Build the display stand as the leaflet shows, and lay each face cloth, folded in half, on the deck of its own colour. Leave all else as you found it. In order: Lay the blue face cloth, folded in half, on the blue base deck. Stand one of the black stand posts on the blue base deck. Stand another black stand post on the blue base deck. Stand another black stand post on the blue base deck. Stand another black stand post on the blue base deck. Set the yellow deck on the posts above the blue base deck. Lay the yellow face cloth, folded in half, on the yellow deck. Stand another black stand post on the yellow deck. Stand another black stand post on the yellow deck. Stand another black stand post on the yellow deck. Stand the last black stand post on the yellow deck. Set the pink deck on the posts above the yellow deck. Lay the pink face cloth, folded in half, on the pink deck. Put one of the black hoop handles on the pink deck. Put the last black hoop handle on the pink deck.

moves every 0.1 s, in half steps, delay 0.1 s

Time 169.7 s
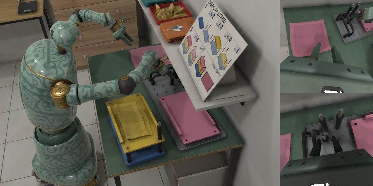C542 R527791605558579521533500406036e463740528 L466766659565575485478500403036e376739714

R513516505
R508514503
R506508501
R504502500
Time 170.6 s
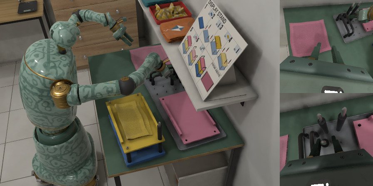C542 R530795606558579521533500406036e463744531 L466766659565575485478500403036e376739714

hold
hold
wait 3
R498494500
R498490500
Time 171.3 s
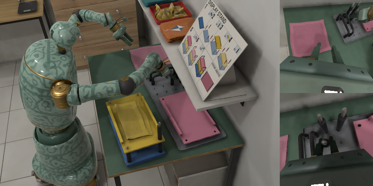C542 R530795606558579521533500406021e463744531 L466766659565575485478500403036e376739714

R498482498
R495476494
R485470492
R475468489
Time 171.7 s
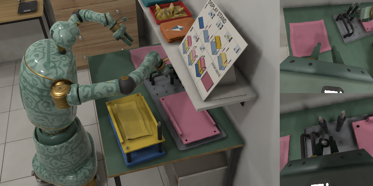C542 R529792606558579521533500406021e463742530 L466766659565575485478500403036e376739714

R468464483
R461462478
R461460472500502502500
R460458468500504502500
